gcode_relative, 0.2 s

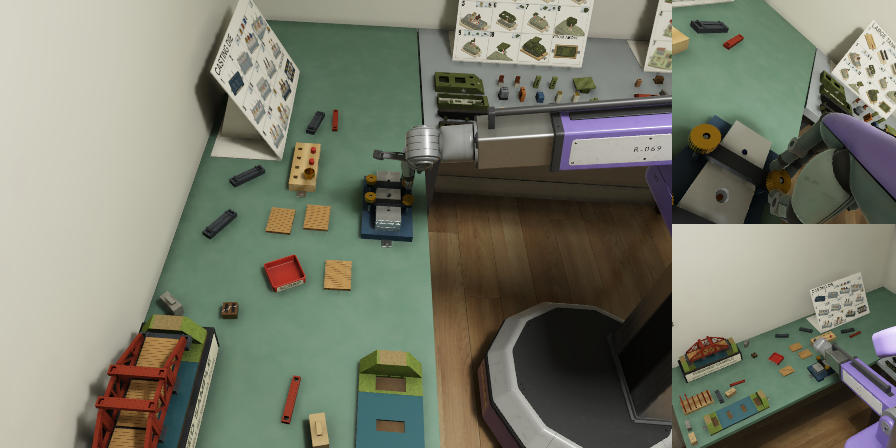R 638 -142 77, 1 0 -100, -11 -99 0, 16, tips 11 31 121, 24 60 122, 6 63 122, -8 29 64, -17 31 56. Base. Camera 758 807 975, 3 -66 -75, -100 -7 2

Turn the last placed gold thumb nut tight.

G91 G1 X-0.6 Y-0.4 Z-0.3 A-0.2 B-0.1 C-18.3 S0.0
M100 (thumb) 0.2 -7.6 4.8
M100 (index) 0.5 5.2 1.9
M100 (middle) 0.9 6.3 3.1
M100 (ring) -0.9 -0.2 -1.1
